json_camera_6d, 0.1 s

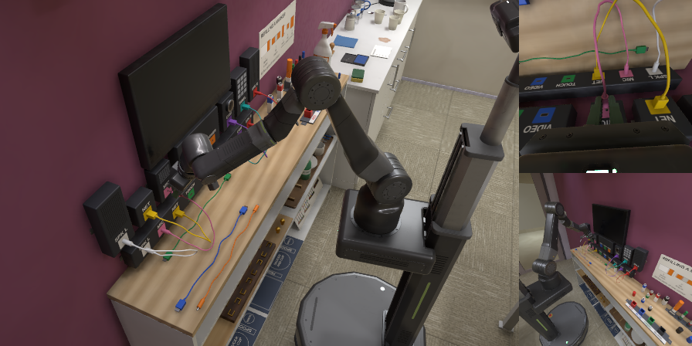R -255 60 1317, -40 55 74, -42 61 -67, 11. Base. Camera 1113, 0 -74 -67
{"arm": {"position": [-0.255, 0.060, 1.317], "rotation": [0.818, 0.575, 0.012, -0.418, 0.609, -0.674], "gripper": 0.011}, "base": [0.000, 0.000, 0.000]}

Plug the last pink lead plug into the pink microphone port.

{"arm": {"position": [-0.260, 0.058, 1.319], "rotation": [0.818, 0.575, 0.012, -0.418, 0.609, -0.674], "gripper": 0.000}, "base": [0.000, 0.000, 0.000]}
